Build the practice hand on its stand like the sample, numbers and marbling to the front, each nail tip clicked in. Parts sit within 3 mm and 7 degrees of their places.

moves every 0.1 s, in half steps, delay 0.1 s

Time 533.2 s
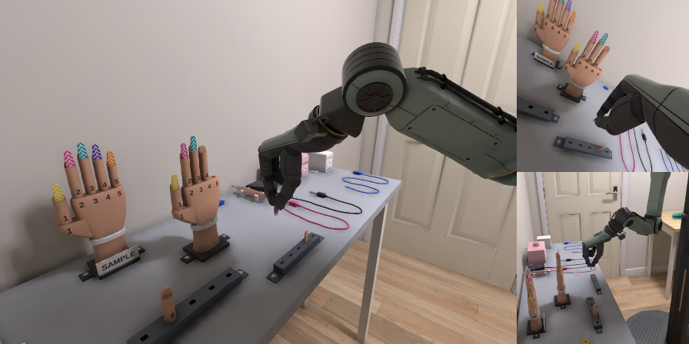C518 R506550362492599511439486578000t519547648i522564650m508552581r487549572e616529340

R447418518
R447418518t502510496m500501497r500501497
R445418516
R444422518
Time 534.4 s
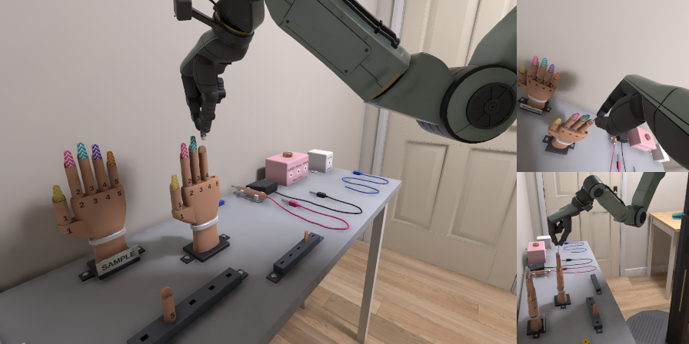C518 R472518374493599511439487578000t520547648i523563650m508554576r487551568e573508344

hold
hold
hold
hold
R501504498
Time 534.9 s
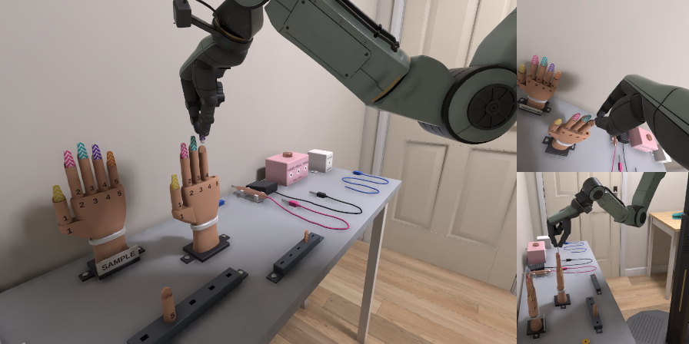C518 R472519374492599511439487578000t520547648i523563650m508554576r487551568e574509344

R501508498
R501510498502500501500
R500510500
R499510502
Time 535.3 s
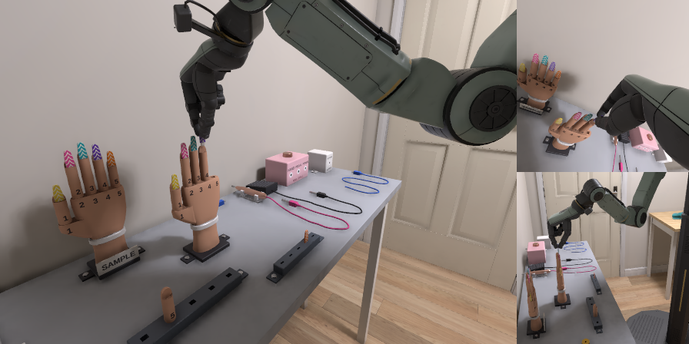C518 R472521374492599511439486578000t520547648i523563650m508554576r487551568e574509344

R498510503
R498510503
R500510503
R502512501
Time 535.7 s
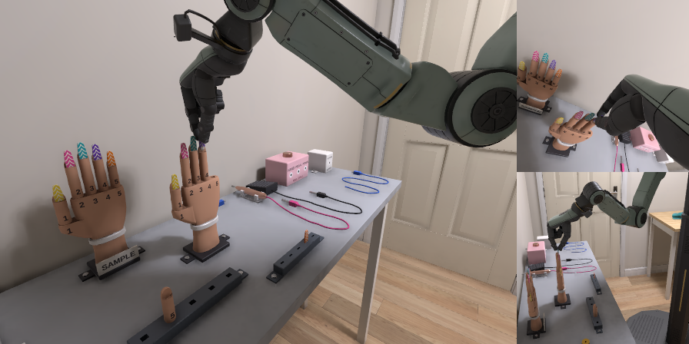C518 R471523374491599511439486578000t520547648i523563650m508554576r487551568e575510344

R501512498
R501510498
hold
hold
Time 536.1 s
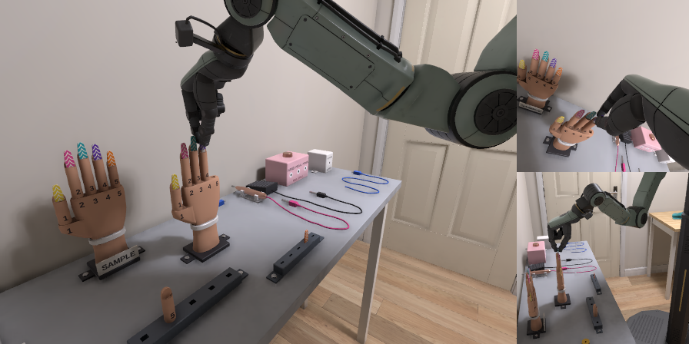C518 R472524374491599511439485578000t520547647i522563650m508554576r487551568e576510344

R499508502t502514495i502485494
R500512500t503522492i504478490
R500516500t503523491i504477489
R502518501
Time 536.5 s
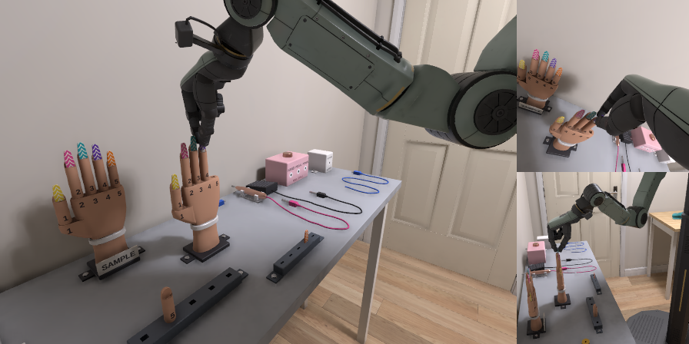C518 R472525374491599511439485578000t519548647i522563650m508554576r487551568e576510344

R502520501t504522491i504476489
R500524500498502499500
R500522500
hold
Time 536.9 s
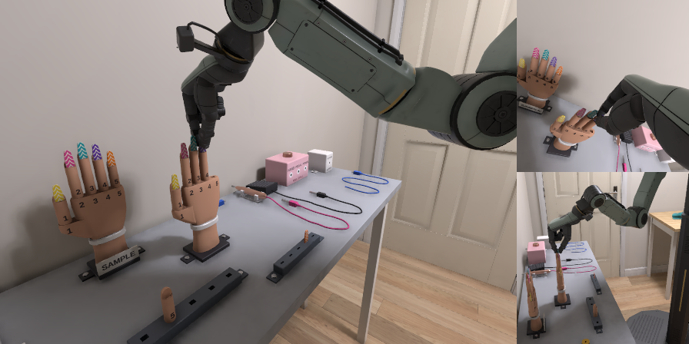C518 R472526374490599511440485578000t519548647i523563650m508554576r487551568e576511344

hold
hold
R500510500t503521491i504477489
R500500500t502515494i503483493
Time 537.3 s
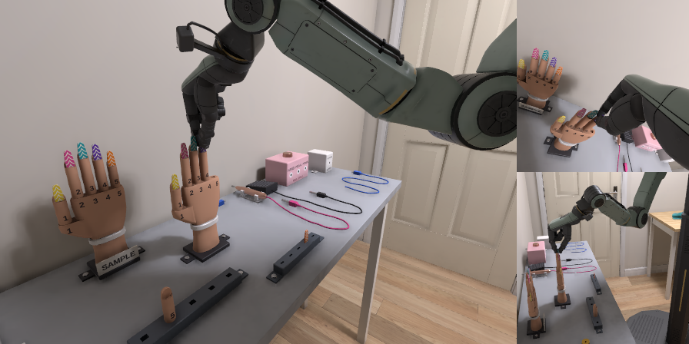C518 R472526374490599511440485579000t519548647i523563650m508554576r487551568e576511344

Rt501505498i501494498
R500500500t500499500i499500500
Ri499501500
hold
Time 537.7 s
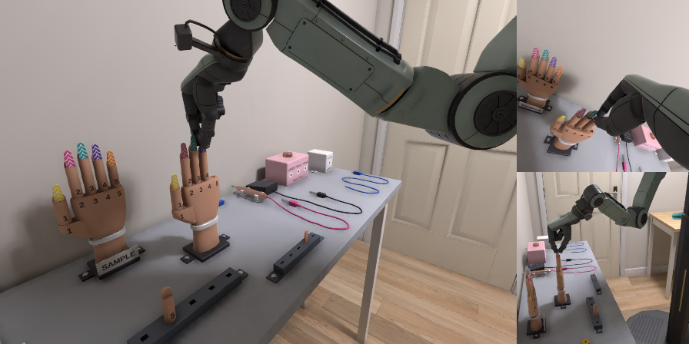C518 R472525374491599511440486579000t519546648i522564650m508554576r487551568e576511344

Rt500500499i500501500
Rt500498500i500503500
Rt500496500i499504499
Ri499504499
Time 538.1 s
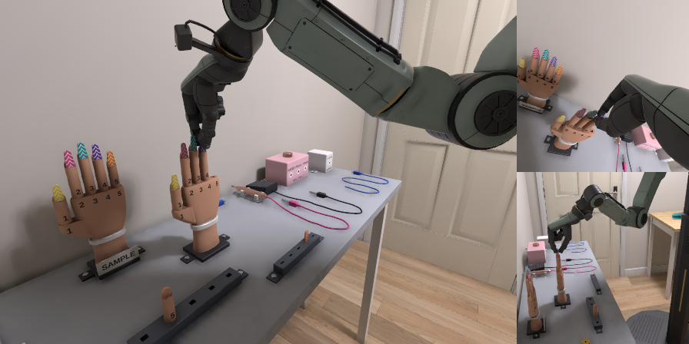C518 R472526374491599511440486579000t519545647i522566650m508554576r487551568e576510343

Rt501499500m500500501r500499501
R500496500t501498501i500504501m500498505r500498506
R500482500t500494501i499507501m500496507r500497508
R500466497t500490501i499510501m500499505r500498508
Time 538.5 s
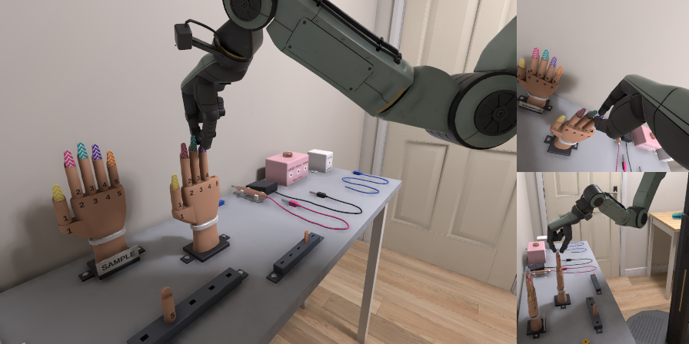C518 R472525374491599511440486579001t519541648i522571650m508553579r487549571e576510343

R506458482m500500504r500500506
R514460458i499504500
R520478430m500500503r500500502
R522498411m500500503
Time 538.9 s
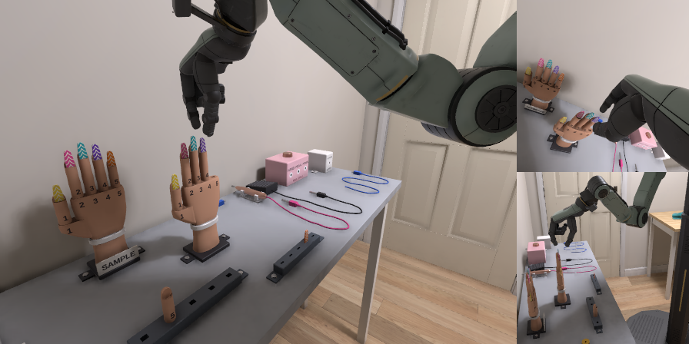C518 R474516368491599511440486579014t519533649i520580650m508552584r487549579e574509342

R515522406500498497500
R505542411498494496500m500500503
R491560426496490495500
R481572436494488495500m500501502
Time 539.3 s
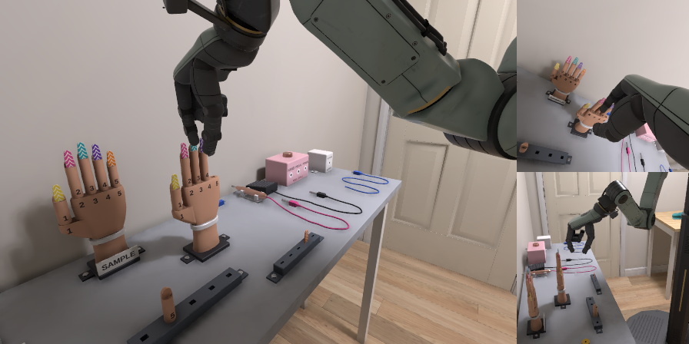C518 R476523348492599510437487577014t519532649i520580650m508552588r487548579e577511333

R476578442492488494500
R475580444492488494500
R472580447494488495500
R474582448494486495500
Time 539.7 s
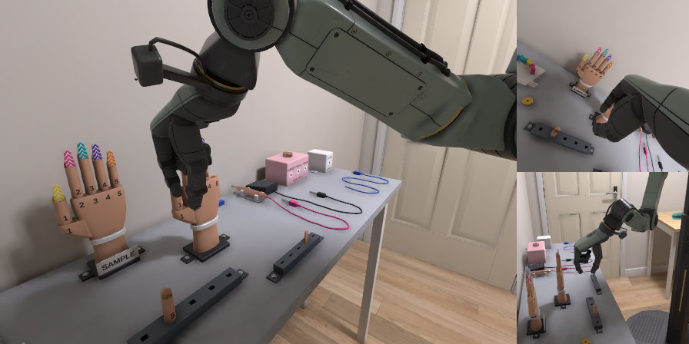C518 R471540335497600505430494571015t519532649i520580650m508552589r487548579e578511329

R474582451492486497500
R475580456492488497500
R483576470
R492572481497496500500
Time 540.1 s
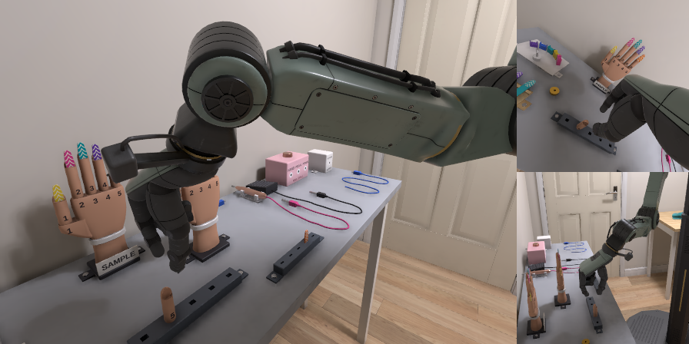C518 R466558324500600501424500565015t519532649i520580650m508552589r487548579e576509327

R496564492
R498554499t500502500i500498500
R499542502t500505500i500495500
R500528500t500505500
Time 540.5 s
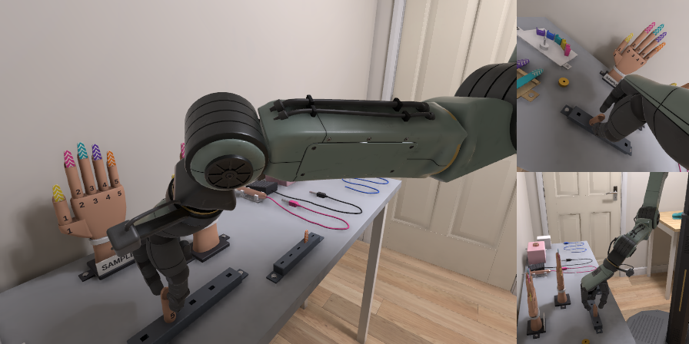C518 R466572322500600500423500564013t519533649i520579650m508552589r487548579e575508326

R500514500t500505500i501495500
Rt500504500i501495500
Rt500504500i501495500
Rt500504500i500495500
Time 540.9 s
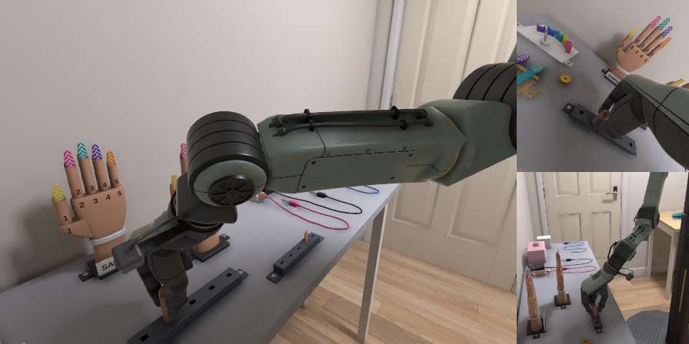C518 R465575322500600500423500564005t519539649i521573650m508552589r487548579e575508326

Rt500504499i500495499
Rt501511496i501489496m500500497r500501497
R502498501t502518493i503483493m500500496r500500496
R502486501t502519493i503483493m500500496
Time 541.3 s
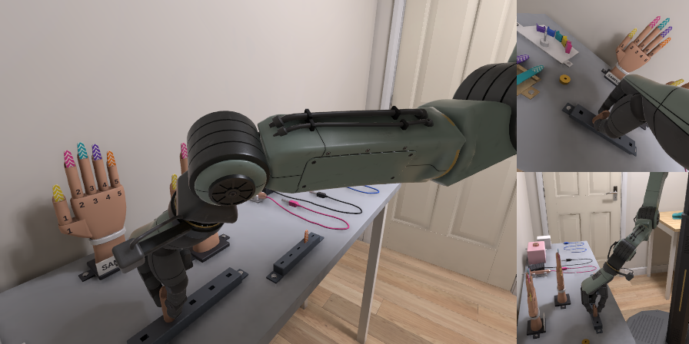C518 R465575322500600500423500564002t519540648i521571650m508553587r487549578e575508326

R500472500t502519494i503482494m500500496r500500497
R500462500m500500496r500500497
R500452500m500500496r500500497
R500434500i503482493m500500496r500501497
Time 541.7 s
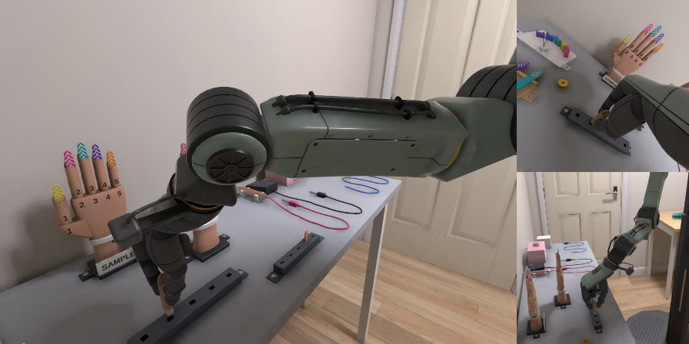C518 R466568322500600500423500564002t520541648i521571650m508553582r487549574e575509326

R500416500m500500496r500501497
R500406500
R502402504m500501497r500501497
R510410523
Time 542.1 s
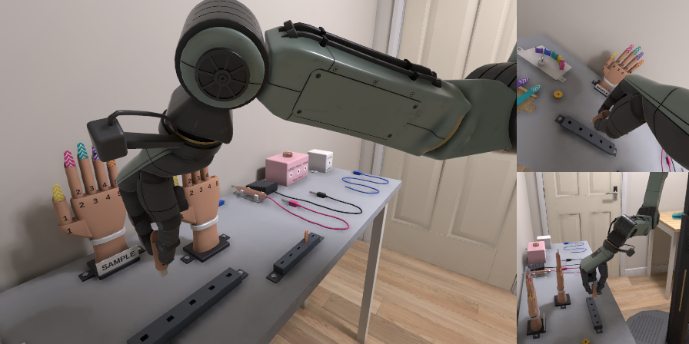C518 R466549322499600500423500564002t520541648i521571650m509553578r487550570e575508326

R524424545
R537452568500500500500r500502499
R545474584502500501500
R547486590
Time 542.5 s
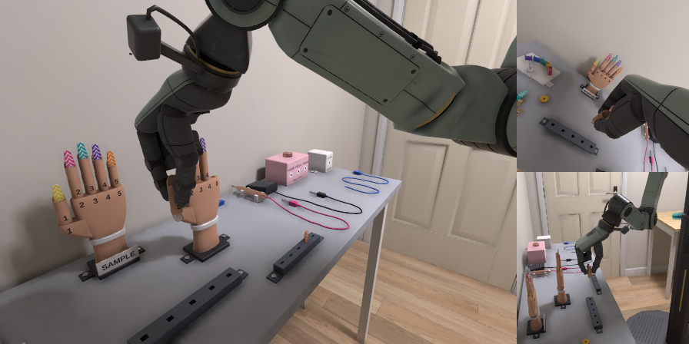C518 R471535334499600500423499564002t520541648i521571650m509554576r487552568e576510330

R547486590503500500500
R547486588
R545488586502500501500
R541488588
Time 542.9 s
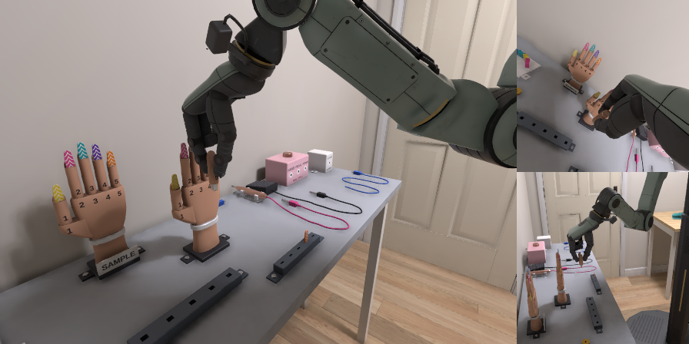C518 R480532351498600501423498564002t520541648i521571650m509554576r487552567e584516338

R532488587
R506490575503502500500
R482496561
R460500547
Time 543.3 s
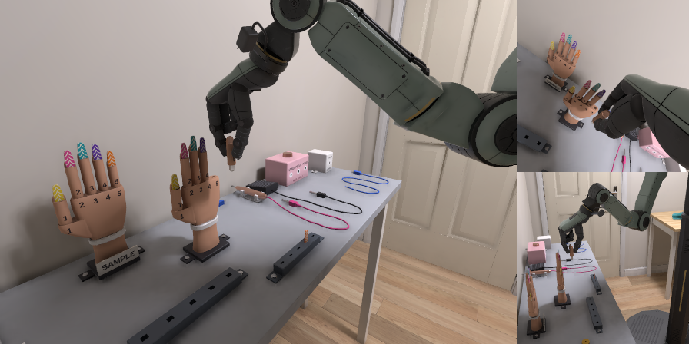C518 R485530371497600502423496564002t520541648i521571650m509554576r487552567e587518346

R448502536
R456508525
R470514517
R485522506
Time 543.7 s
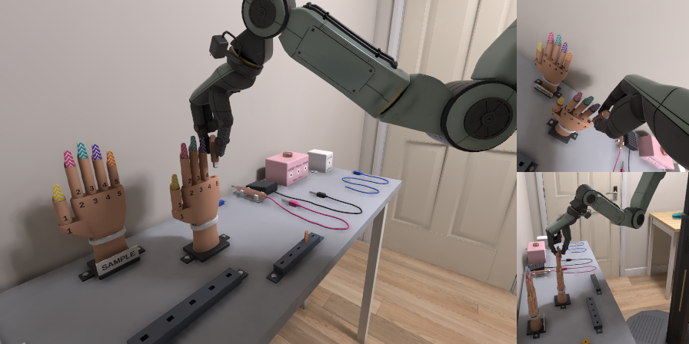C518 R476531379498600502423497564002t520541648i521571650m509554576r487552567e580513350

R494522501
R501516498
hold
hold
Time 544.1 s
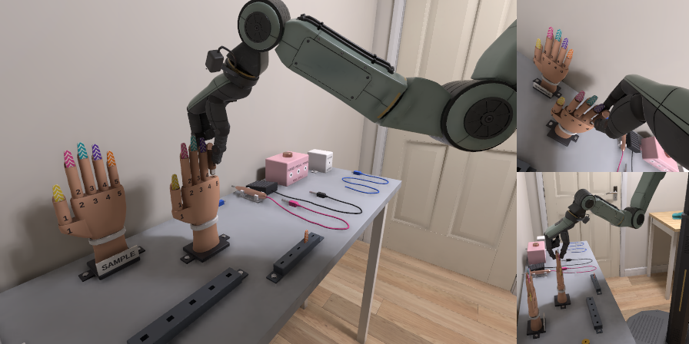C518 R475535379497600503424496564002t520541648i521571650m509554576r487552567e580513350

hold
R500502500
R501506498502498501500
R501510498503498502500
R500510500
R500510500
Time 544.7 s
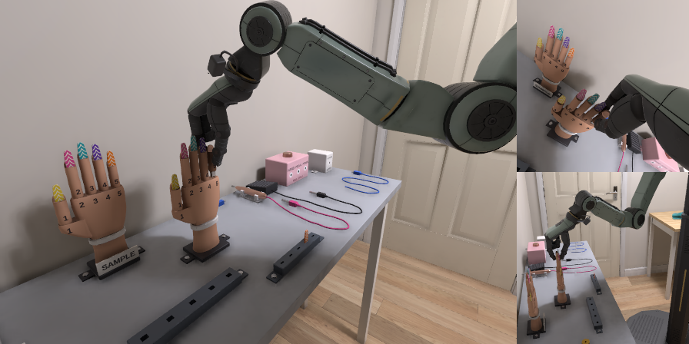C518 R475536379496600504423495564002t520541648i521571650m509554576r487552567e581514349

R500512500
R500512500
R500510500
R500506500
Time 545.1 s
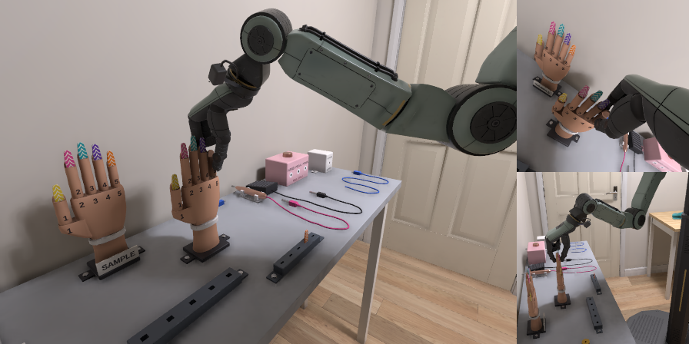C518 R475539379496600504423495564002t520541648i521571650m509554576r487552567e582514349

hold
hold
Rt501512496i502488496
Rt500503499i500497499
Rt500499500i500501500
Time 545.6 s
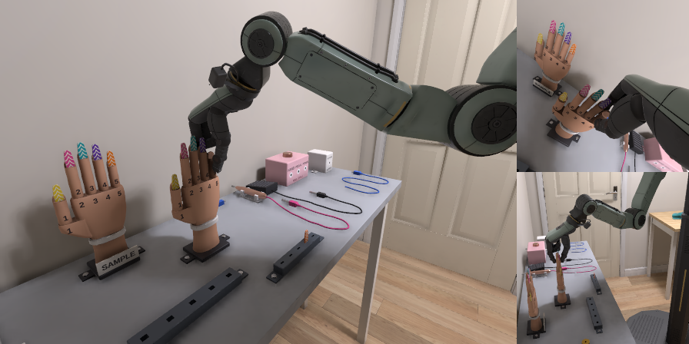C518 R475539379496600504423494564002t520541648i521571650m509554576r487552567e582515349

hold
Rt500499500i500501500
hold
Rt500497500i499503500
Rt500496500i499504500
Rm500500501r500500501
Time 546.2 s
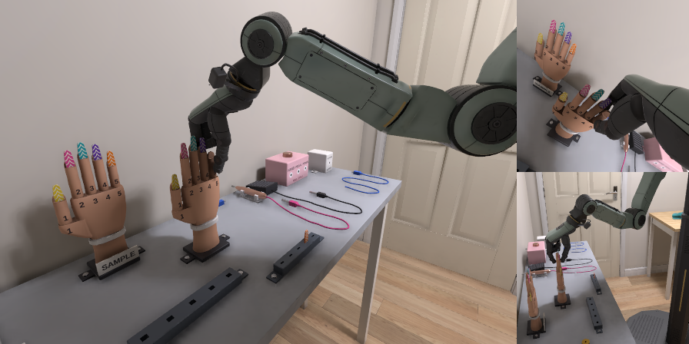C518 R475540379496600504423495564007t519538648i521573650m509554576r487552567e582515349

Ri500502500m500501504r500498505
R500494500t500499500i500502500m500500506r500499506
R500478500t500498500i499503500m500496507r500499506
R500462500m499498507r500499506
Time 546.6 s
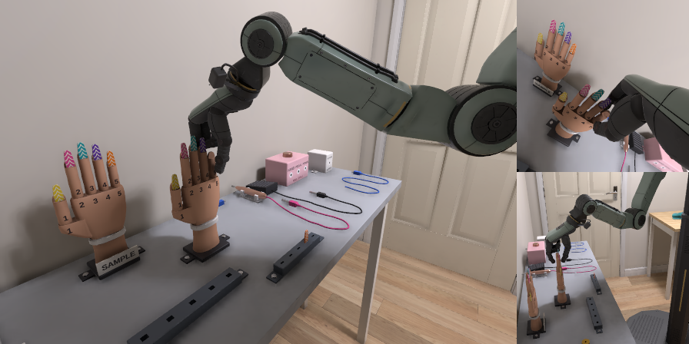C518 R475540379496600504423495564012t519535648i521577650m509554579r487551571e582514349

R501446498i500501500m499500506r500498505
R509442494t500502500i500496500m499501505r500498504
R532452487t501505500i501494500m500501503
R557470480
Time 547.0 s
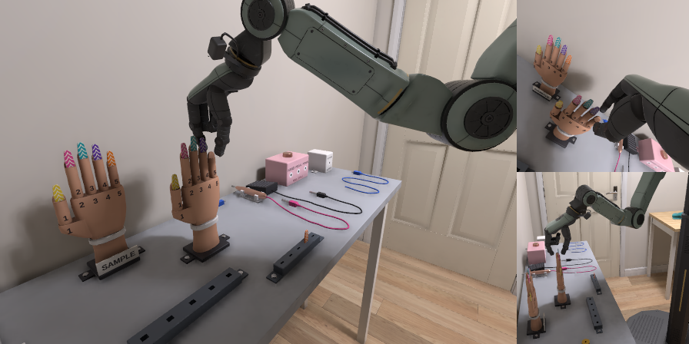C518 R475529379496600504423494564013t519533648i520579650m508552588r487549579e580513350

R578492473t500499500
R589512472500502500500t500503499i500495498m500500499r500500499
R590536477500506500500t500500501i500499500m500500501r500500501
R583556483502510501500t500501500i500499500m500500501r500500501
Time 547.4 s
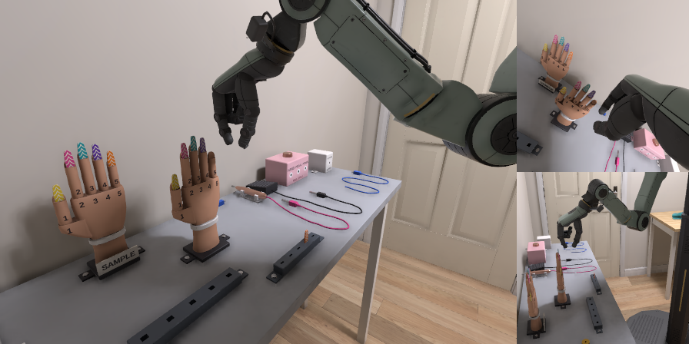C518 R491526373495600504423493564007t520537648i521573650m508553589r487548579e590519347

R573570490502512501500t500504499i501495499m500500498r500500499
R566578495503512502500t500501500i500501500m500500499r500501500
R562580497503512502500r500501500
R562582497503514502500m500500501r500500501
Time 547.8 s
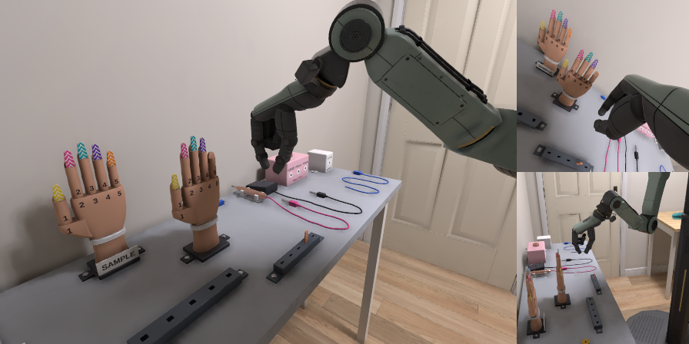C518 R507540371493600506429491570002t520540648i522570649m508553588r487548579e611527343

R560582497503514502500m500500501
R554582498503512502500
R544576498503510502500
R531572498
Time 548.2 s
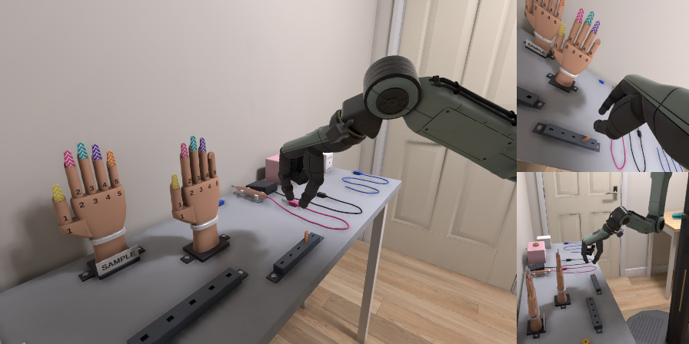C518 R520558371492599509437488576005t520538649i521573650m508553590r487549580e630531341

R516564499502502501500
R504554501t500503500i500499500
R500538500t500505500i500496500
R500526500t500505500
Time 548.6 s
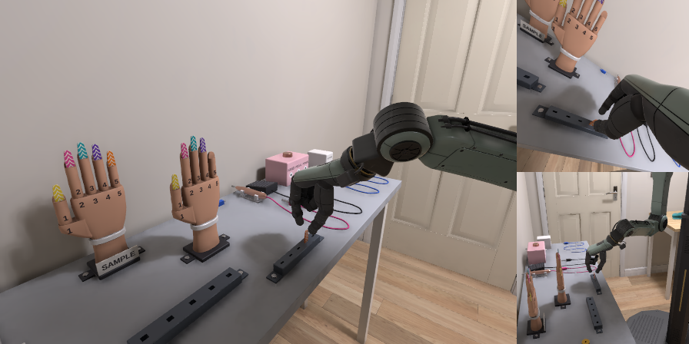C518 R524572371491599511439486578005t520539649i521573650m508553590r487549580e637531341

Rt500505500i501496500
Rt500504500i501496500
R500500500t500504500i501496500
Rt500504500i500496500
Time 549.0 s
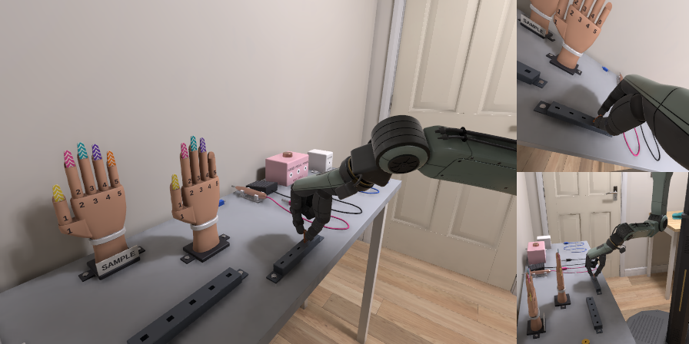C518 R524575371491599511439486578000t520545649i522568650m508553590r487549580e637531341

Rt500501500i500496500
Rt500503499i500496499m500500499r500500499
R502496501t501509497i502492497m500500496r500500497
R500484500t501514495i502488495r500500496
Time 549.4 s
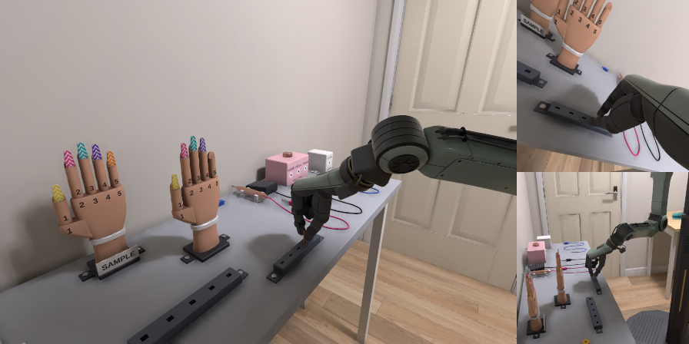C518 R524576371491599511439486578000t520546649i522565651m508553589r487549580e637531341

R500468500i502489495m500500496r500500496
R497450500t501514495i501488495m500500496r500500497
R489436502t502513496i502488496m500500496r500500497
R469426502m500500496r500500497
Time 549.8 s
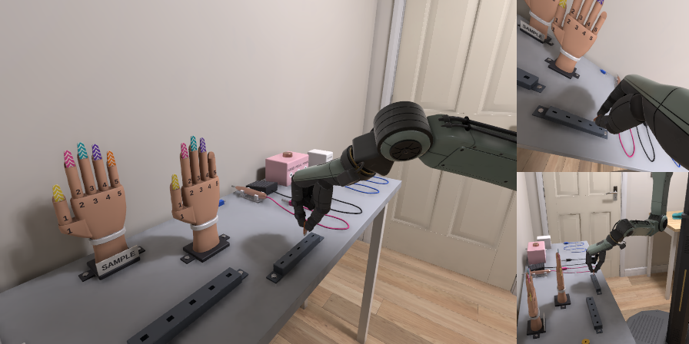C518 R524569371491599511439486578000t519549648i522565650m508553584r487549575e637531341

R450420503m500500496r500501497
R439422504m500500496r500501497
R435424504
R435426504m500501497r500501497
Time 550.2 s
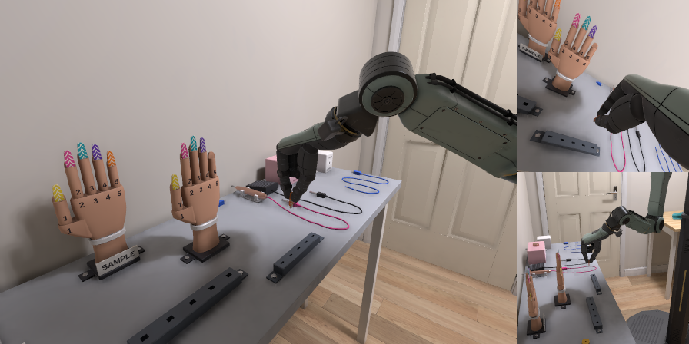C518 R517554371491599511439486578000t519549648i522565650m508553579r487549572e623530341

R435424504
R434424505
R434428505r500501499
R435430506
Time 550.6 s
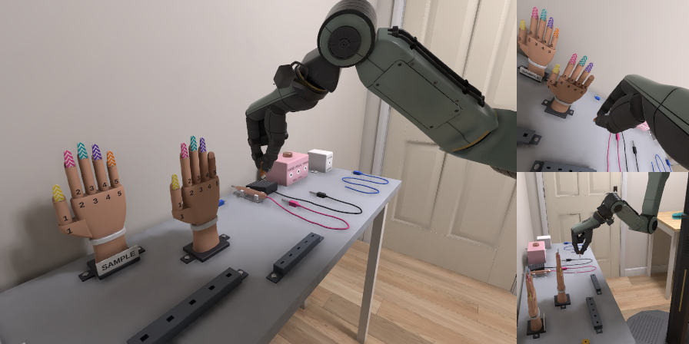C518 R500535372491599511439486578000t519549649i522565650m508554576r487550568e602525342

R437438510
R439456514
R444474518
R446488522
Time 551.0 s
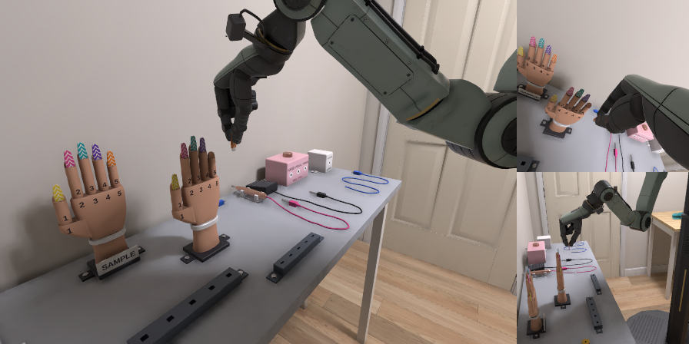C518 R486522374492599511439486578000t519549649i522565650m508554576r487551568e585516344

R453500522
R471512516
R490516507
R499512502
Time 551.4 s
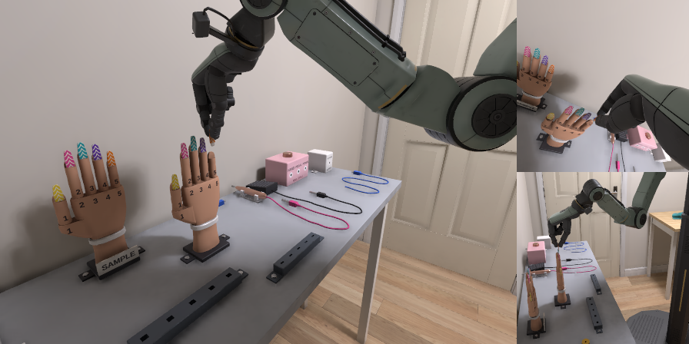C518 R476522378492599511439486578000t519549649i522565650m508554576r487551568e578512346

hold
hold
hold
hold
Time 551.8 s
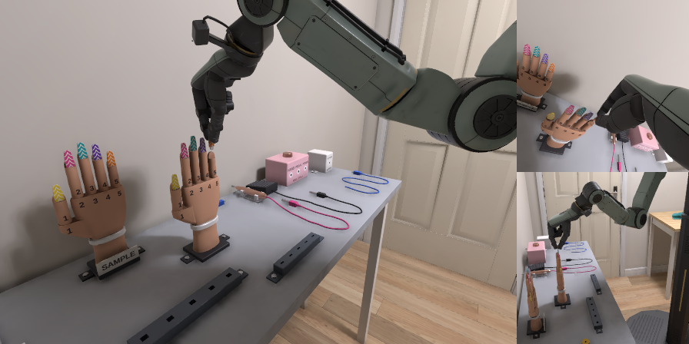C518 R476523378491599511439486578000t519549649i522565650m508554576r487551568e578512346

R501504498
R503508500
R503510500
R500510500
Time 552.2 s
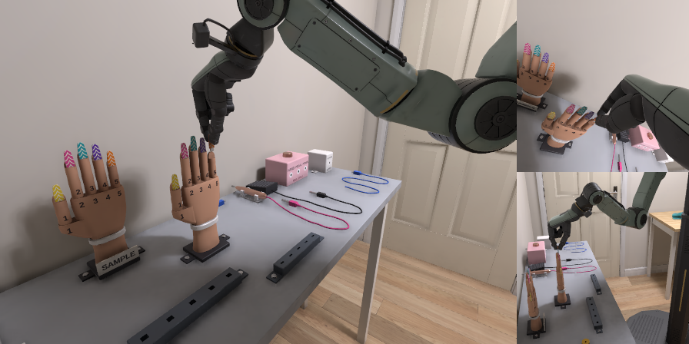C518 R476525378491599511439486578000t519549649i522565650m508554576r487551568e579512345

R497510500
R498510503
R498510503
R499510502
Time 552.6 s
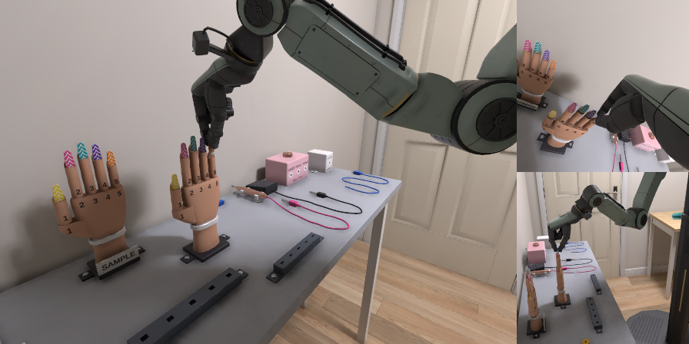C518 R475527379491599511439486578000t519549649i522565650m508554576r487551568e579513345

R502512501
R503512500
hold
hold
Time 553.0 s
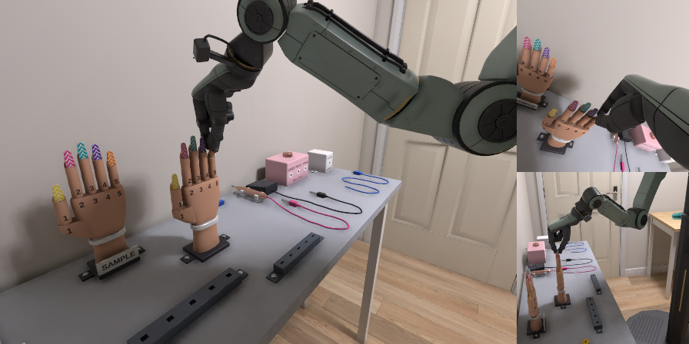C518 R476529379491599511439486578000t519549648i522565650m508554576r487551568e580513346

Ri502487495
R500508500t504521492i504479491
R500512500t504525489i505475488
R500516500t504526489
R503518500
